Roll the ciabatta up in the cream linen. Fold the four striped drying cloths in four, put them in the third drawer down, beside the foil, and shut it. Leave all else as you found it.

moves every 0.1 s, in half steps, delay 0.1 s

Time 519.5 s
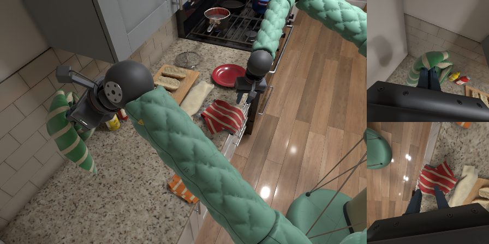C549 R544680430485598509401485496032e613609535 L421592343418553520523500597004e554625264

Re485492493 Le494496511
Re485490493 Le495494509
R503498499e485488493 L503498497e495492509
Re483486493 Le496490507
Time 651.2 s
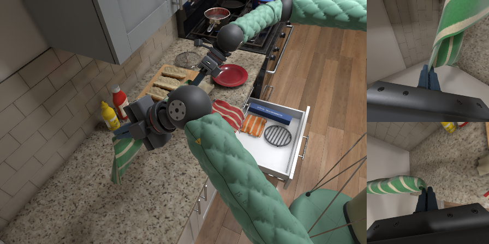C549 R490640411435566463519562576002e603629528 L446607339417554517539577449002e567624239

L499496491
R503500503
hold
hold
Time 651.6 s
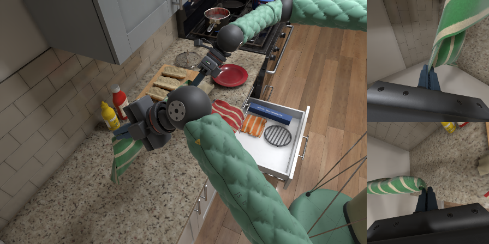C549 R490640411435566463519562576002e603629528 L446607339417553517539577449002e567624239

hold
hold
hold
hold
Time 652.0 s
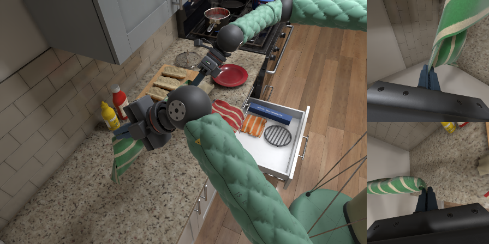C549 R490640411435566463519562576002e603629528 L446607339417553517539577449002e567624239

hold
hold
hold
hold
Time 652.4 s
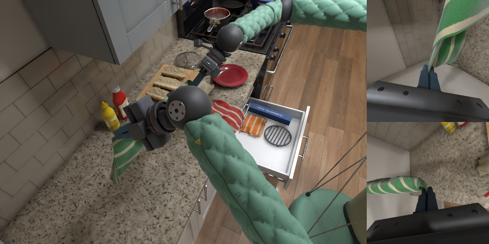C549 R490640411435566463519562576002e603629528 L446607339417553517539577449002e567624239

hold
hold
hold
hold
